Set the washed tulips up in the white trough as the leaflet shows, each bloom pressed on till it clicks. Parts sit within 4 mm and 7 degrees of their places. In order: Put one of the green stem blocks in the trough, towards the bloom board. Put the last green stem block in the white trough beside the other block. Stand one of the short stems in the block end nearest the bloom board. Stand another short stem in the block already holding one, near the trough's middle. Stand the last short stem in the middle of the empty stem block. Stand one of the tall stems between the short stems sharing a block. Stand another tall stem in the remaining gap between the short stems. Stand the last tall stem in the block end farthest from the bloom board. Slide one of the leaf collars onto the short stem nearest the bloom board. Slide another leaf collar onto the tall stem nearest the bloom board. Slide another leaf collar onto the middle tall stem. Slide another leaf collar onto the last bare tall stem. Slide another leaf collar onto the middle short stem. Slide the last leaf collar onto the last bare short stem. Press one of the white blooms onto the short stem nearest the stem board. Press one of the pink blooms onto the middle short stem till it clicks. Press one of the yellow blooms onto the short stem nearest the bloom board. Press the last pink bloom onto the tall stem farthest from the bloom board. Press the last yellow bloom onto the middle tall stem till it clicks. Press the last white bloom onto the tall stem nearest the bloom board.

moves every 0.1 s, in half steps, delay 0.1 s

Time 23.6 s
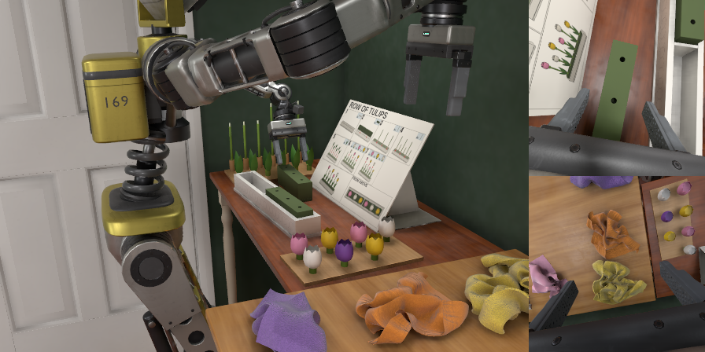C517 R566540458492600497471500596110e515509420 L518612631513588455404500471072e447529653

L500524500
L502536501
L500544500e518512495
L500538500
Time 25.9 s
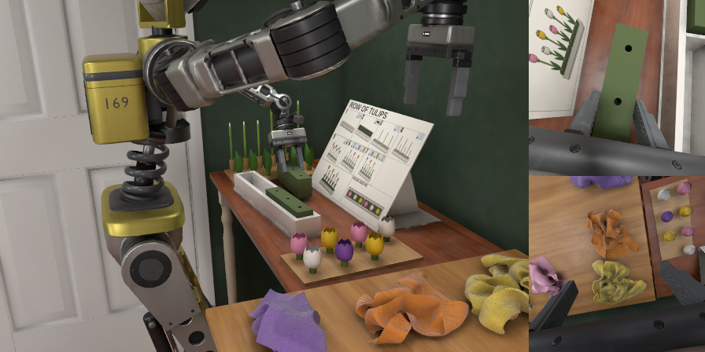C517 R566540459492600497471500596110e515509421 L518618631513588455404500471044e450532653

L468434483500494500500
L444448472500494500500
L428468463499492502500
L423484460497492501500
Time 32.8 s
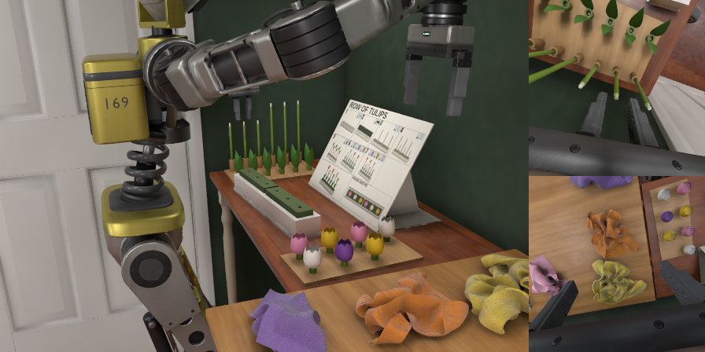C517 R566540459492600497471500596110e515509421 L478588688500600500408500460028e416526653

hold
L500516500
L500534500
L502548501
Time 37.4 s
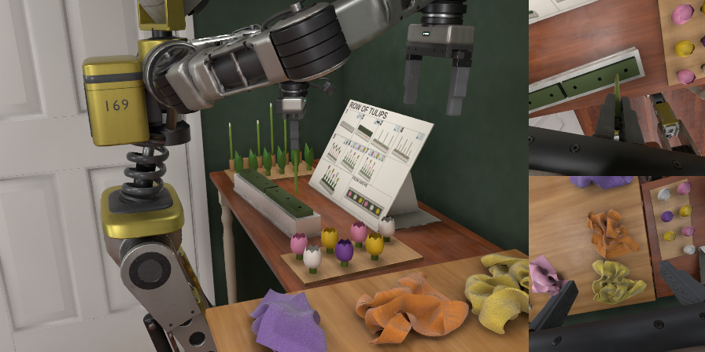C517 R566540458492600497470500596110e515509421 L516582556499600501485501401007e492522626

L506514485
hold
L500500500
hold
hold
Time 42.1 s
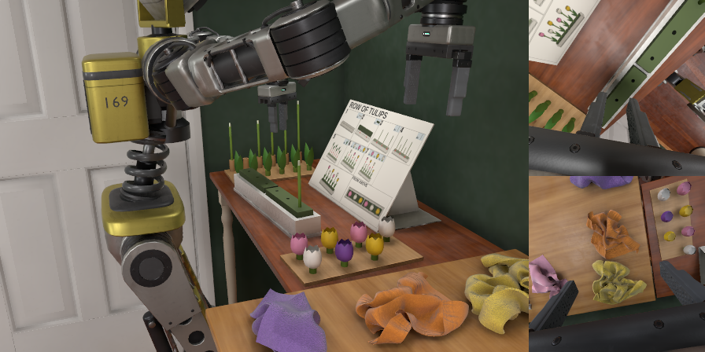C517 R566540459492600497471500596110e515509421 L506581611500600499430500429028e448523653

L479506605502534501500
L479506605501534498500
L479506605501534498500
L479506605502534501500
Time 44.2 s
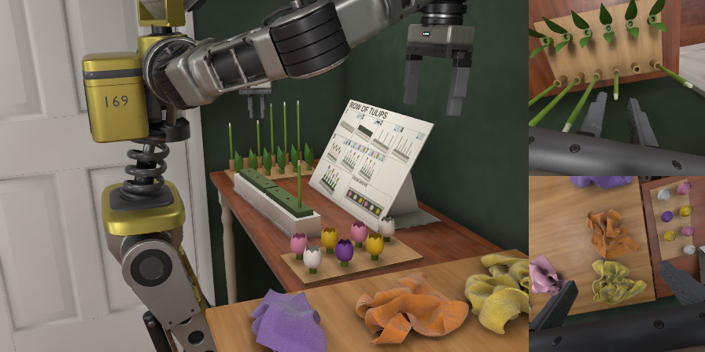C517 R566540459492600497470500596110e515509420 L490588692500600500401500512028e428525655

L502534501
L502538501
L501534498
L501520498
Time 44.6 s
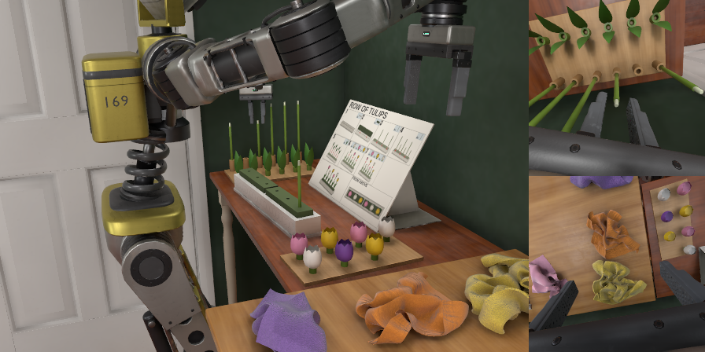C517 R566540459492600497470500596110e515509420 L490594692500600500401500512028e430527655

L500506500
hold
L500500500500500500472
hold
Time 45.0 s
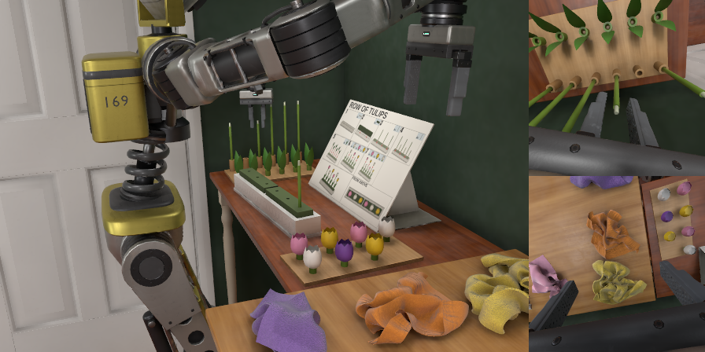C517 R566540458492600497471500596110e515509420 L490596692500600500401500512028e430527655

hold
hold
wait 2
L500482500
L500460500
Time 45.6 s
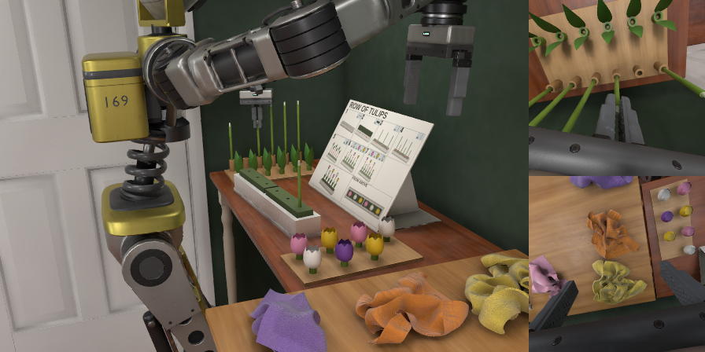C517 R566540458492600497471500596110e515509420 L490596692500600500401500512007e430527655

L500438500
L499424497
L502416479
L505418457
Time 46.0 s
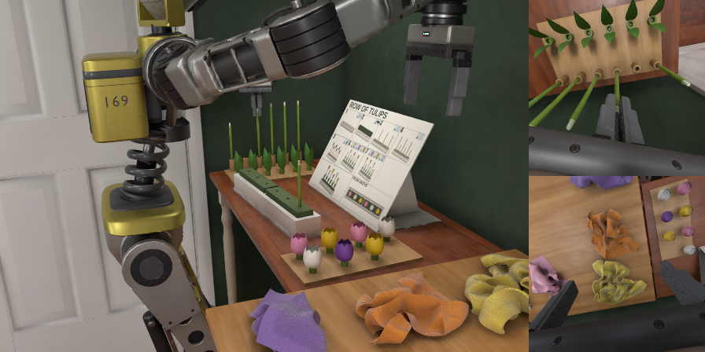C517 R566540459492600497471500596110e515509420 L490584691500600500401500512007e428525655

L507434432
L511454413
L512470404
L513480400
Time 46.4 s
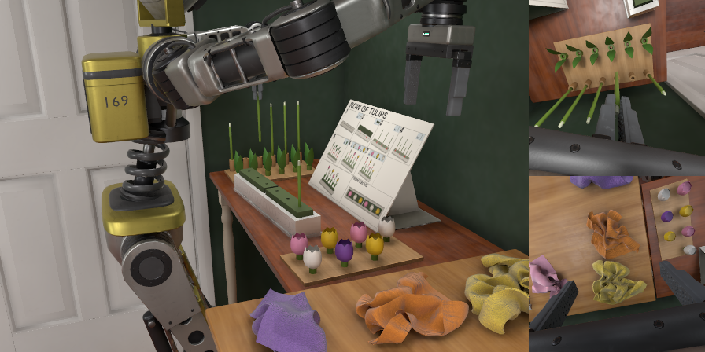C517 R566540458492600497470500596110e515509420 L492569678500600501401500512007e424523654

L512488397
L512494397
L513498395
L513500395e520492499
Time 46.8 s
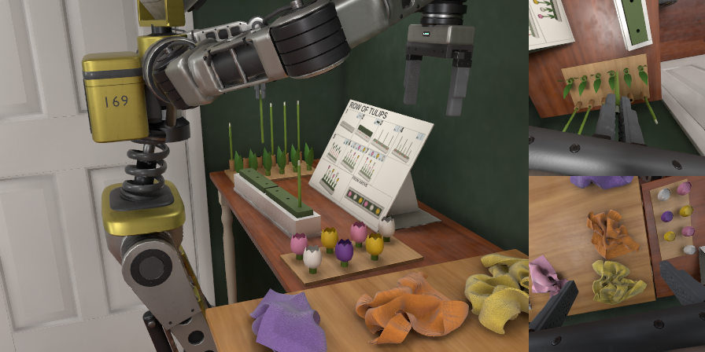C517 R566540458492600497470500596110e515509420 L495566655500600501401500512007e424523654

L515502396e528490502
L514506398e538490502
L512508397e546490500
L512510397
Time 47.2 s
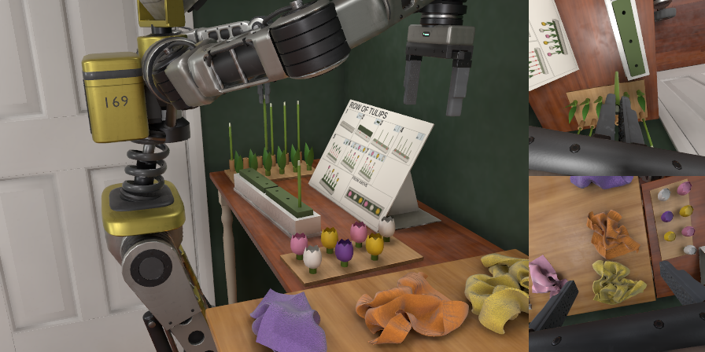C517 R566540458492600497471500596110e515509420 L498566633500600501401500511007e430521655

L514512398
L513516400
L513520400
L512522401
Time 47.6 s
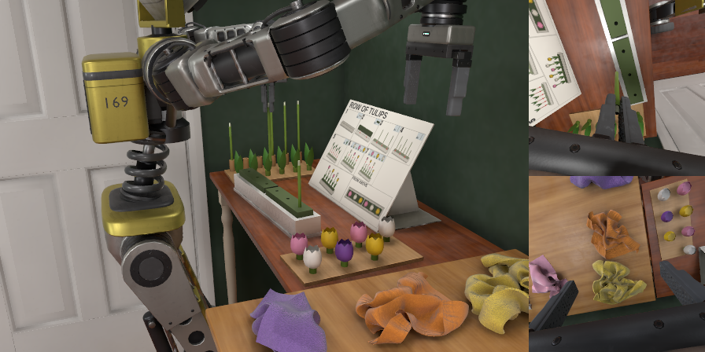C517 R566540459492600497470500596110e515509421 L500569610500600501401500512007e444520654

L513528407500500500500e586494474
L510532417e577498473
L508530442e553504478
R500500500 L504526466
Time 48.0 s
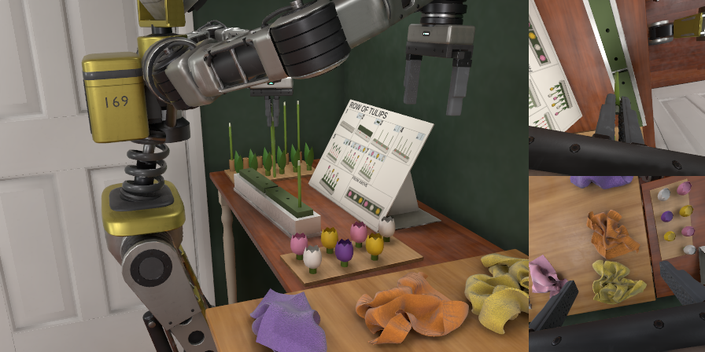C517 R566540458492600497470500596110e515509421 L503575590500600501401500512007e462519648

L503516485
hold
hold
hold
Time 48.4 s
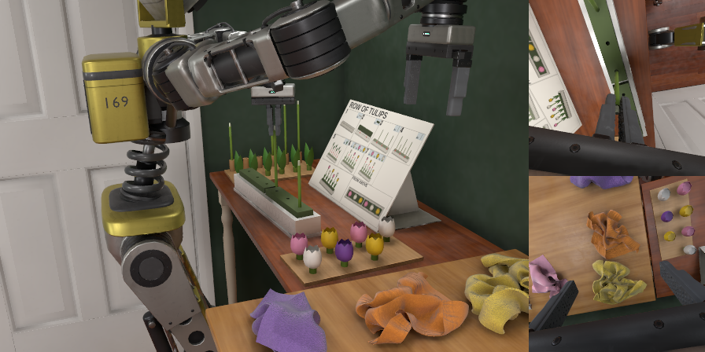C517 R566540458492600497470500596110e515509421 L504578585500600501401500512007e467520646

hold
L500502500
L500506500
L500510500
L500512500
L500512500
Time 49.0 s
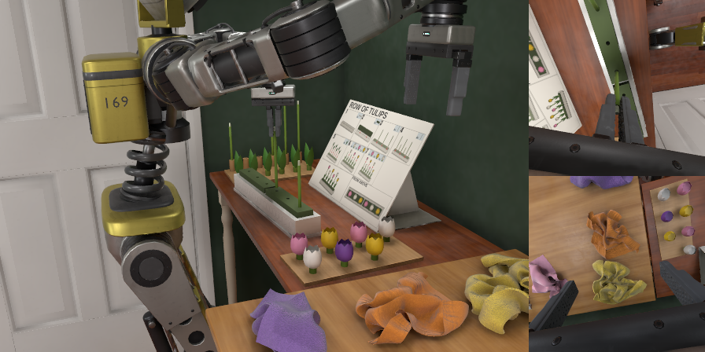C517 R566540458492600497470500596110e515509421 L504580585500600501401500512007e467521646

L500512500
L500512500
L500508500
L500504500
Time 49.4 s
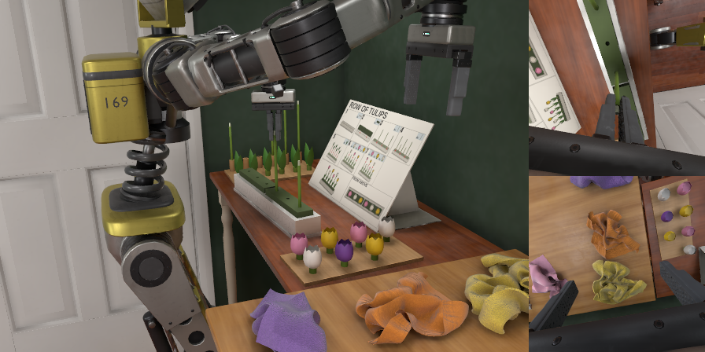C517 R566540458492600497470500596110e515509421 L504582585500600501401500512007e467522646

hold
hold
L500514500
L500526500
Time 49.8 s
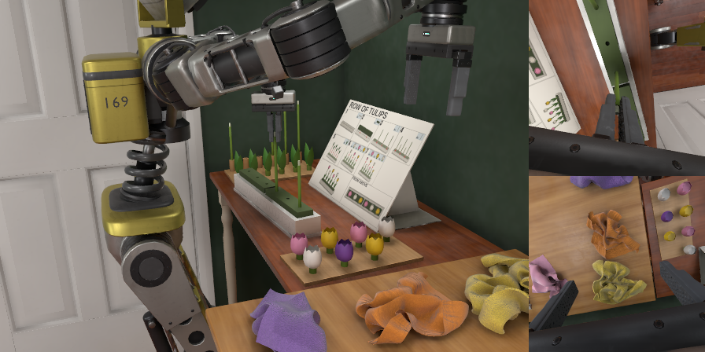C517 R566540458492600497470500596110e515509421 L504583585500600501401500512007e467522646

L500536500
L500538500
L500536500
L500528500
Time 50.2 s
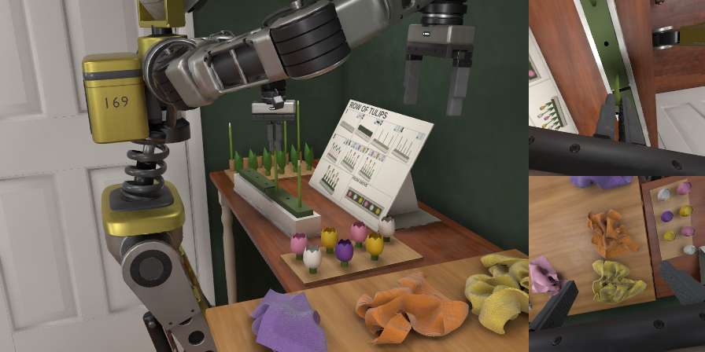C517 R566540458492600497470500596110e515509421 L504590585500600501401500512007e467526646

L500514500
L500504500500500500517
hold
hold
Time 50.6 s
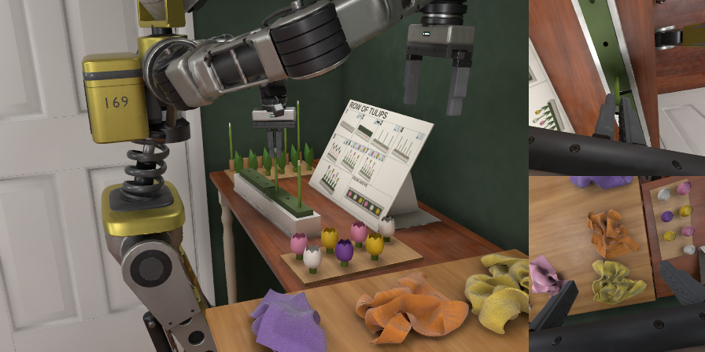C517 R566540458492600497470500596110e515509421 L504594585500600501401500512021e468528646

hold
hold
hold
hold
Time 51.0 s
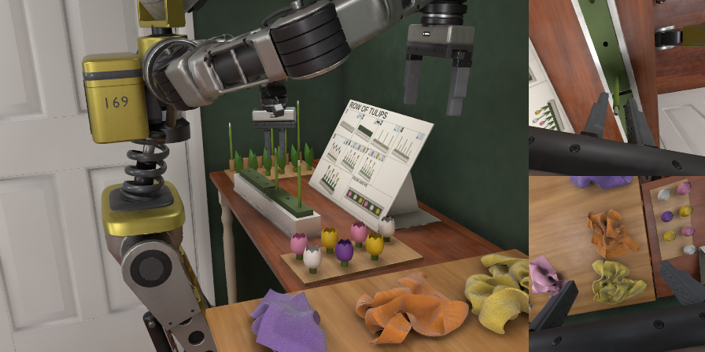C517 R566540458492600497470500596110e515509421 L504594585500600501401500512024e468528646

hold
L500482500
L500462500
L497446508500498500500
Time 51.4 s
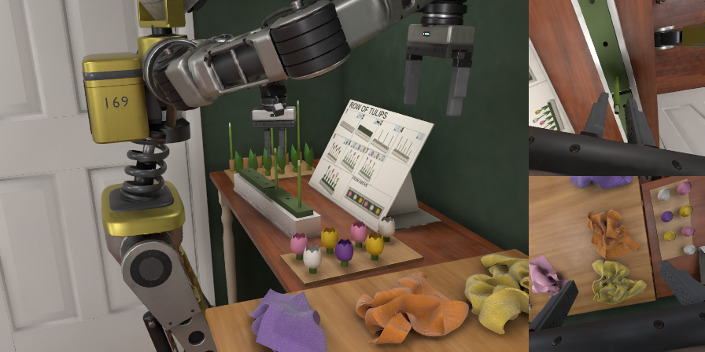C517 R566540459492600497470500596110e515509421 L504592585500600500401500512024e468527646

L494440520500494500500
L483454546500490500500
L471476575500488500500e411488534
L465492590500486500500e396498531
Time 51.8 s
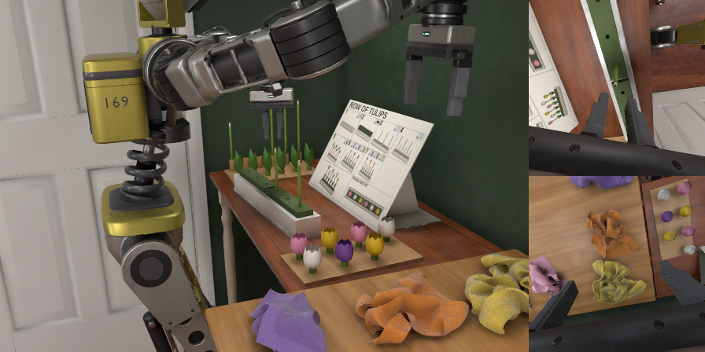C517 R566540458492600497471500596110e515509421 L502581590500600501400500507024e461522649

L465498594500486500505e392508523
L463504596500486500500e392512513
L465506597502486501500e397508505
L465506597502486501500
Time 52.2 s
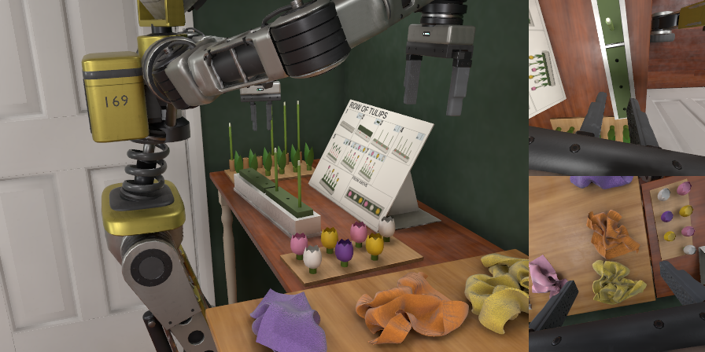C517 R566540458492600497470500596110e515509420 L494580611501600500400501497029e436523655

L465506594500486500500
L463508596500486500500
L463508596502486501500
L465508594502486501500
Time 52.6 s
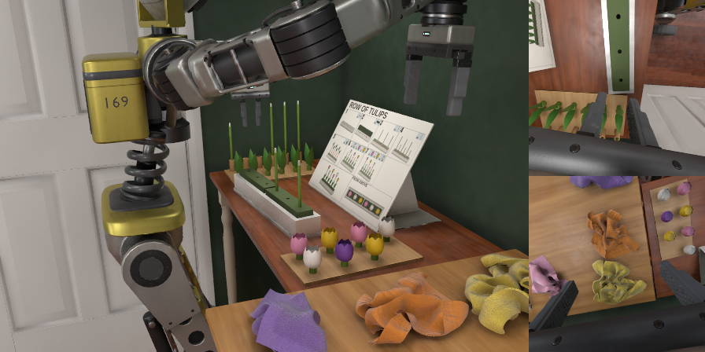C517 R566540458492600497470500596110e515509421 L486582632501600500401500486029e417525653

L466508596500486500500
L465508597500486500500
L463510596502486501500
L465512594502486501500
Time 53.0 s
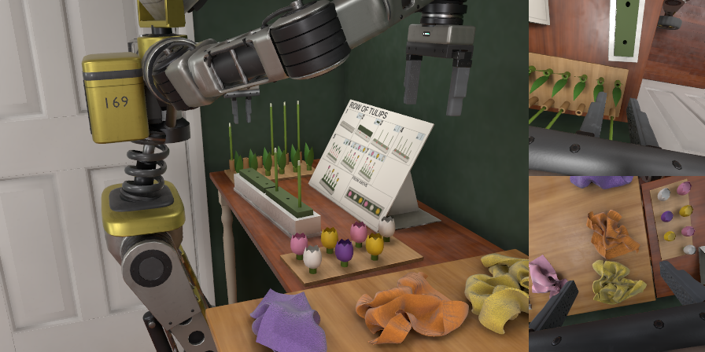C517 R566540458492600497471500596110e515509421 L478583654500600499403500475029e406526650

L465512594500486500500
L467512591501488498500
Re500498500 L470512583503488499500e500506500
L476512564502490501500
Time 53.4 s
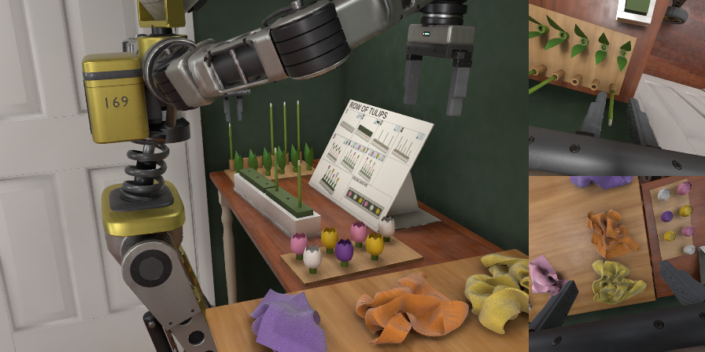C517 R566540458492600497470500596110e515509421 L470586674500600499406500466029e403526649

L486510541500494500500
L494506520
hold
hold
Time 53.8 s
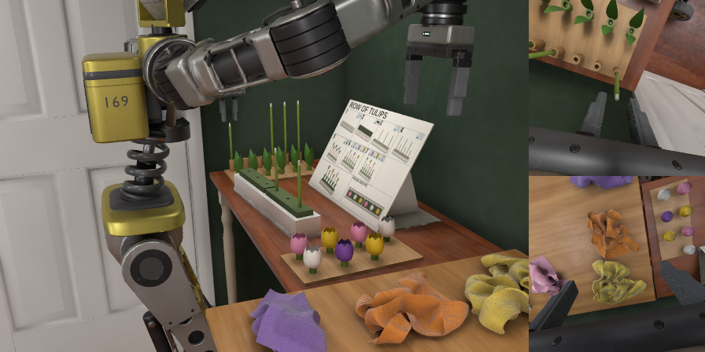C517 R566540459492600497470500596110e515509421 L466588685500600499408500461029e404527649

hold
hold
L500516500
L500534500
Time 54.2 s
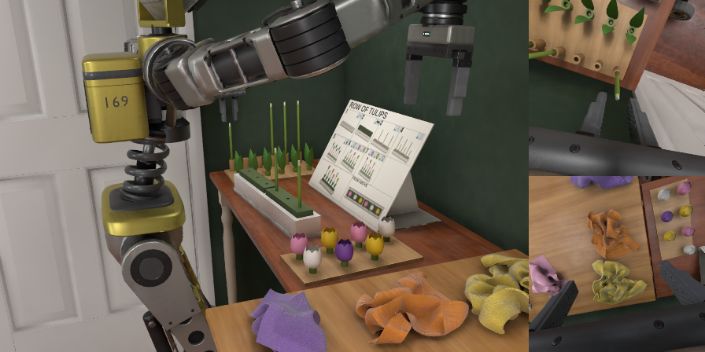C517 R566540458492600497471500596110e515509421 L467588685500600500408500461029e404527649

L500548500
L500554500
L500548500
L498534499
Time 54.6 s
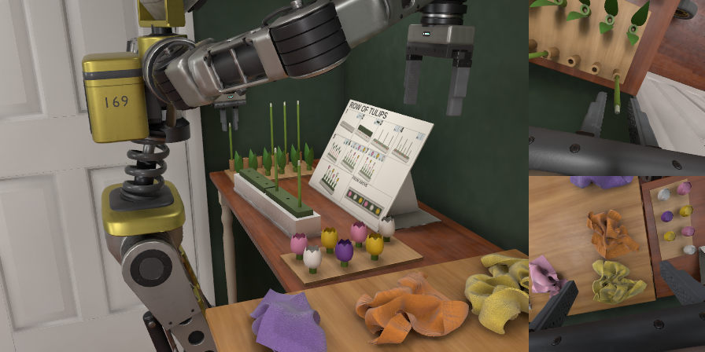C517 R566540458492600497471500596110e515509421 L467598685500600500408500461029e406526650

L500518500
L500506500
hold
L500498500502498501471
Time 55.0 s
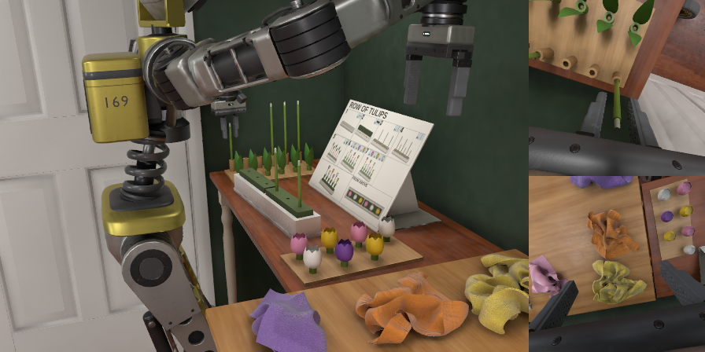C517 R566540458492600497470500596110e515509421 L466603685500600500408500461029e407526650

hold
L500500500500500500500
hold
hold
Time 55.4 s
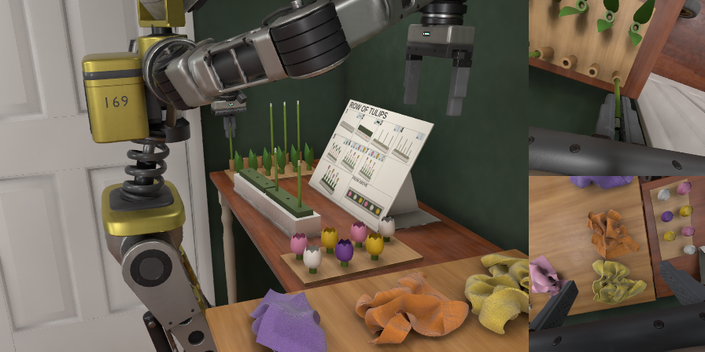C517 R566540458492600497470500596110e515509421 L466603685500600500408500460007e407526650

hold
L500482500
L500460500
L501438498
L501422496500496500500
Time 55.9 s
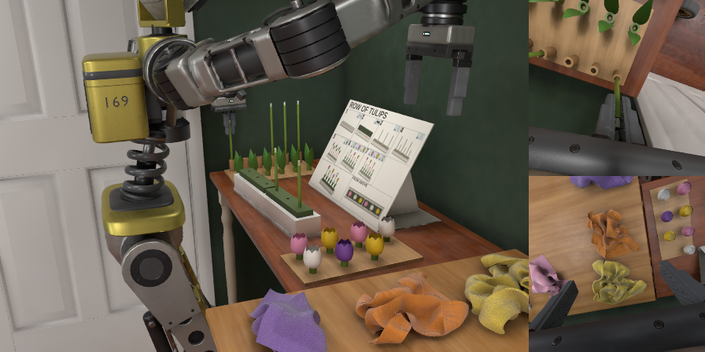C517 R566540459492600497470500596110e515509421 L466598685500600500408500460007e406526650

L504414483500490500500
L511414466500486500500e493504495
L520430443500482500500e498508496
L529450423499482502500
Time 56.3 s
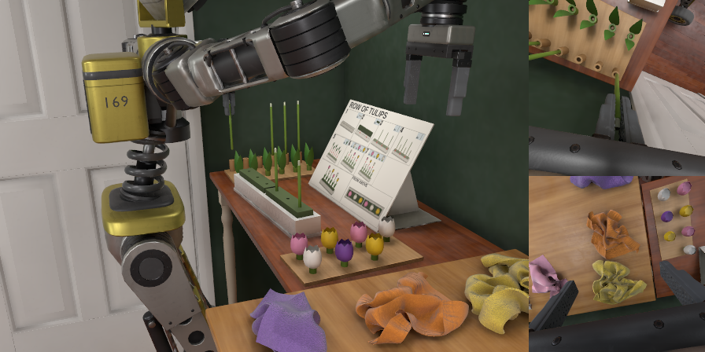C517 R566540458492600497471500596110e515509421 L468580681500600501411501454007e403526648

L532470410499482502500
L534484404498482499500
L533492402498482499500
L535500403497482501500
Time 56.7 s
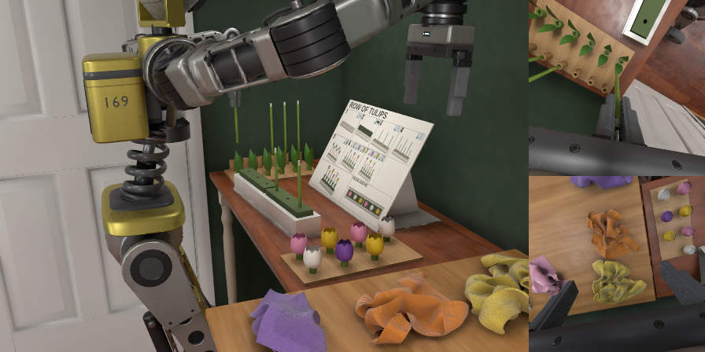C517 R566540458492600497470500596110e515509421 L474572662500600501418501442007e404526649

L535508403497482501500
L535512403498480499500
L534518404500480500500
L533526406500482500500
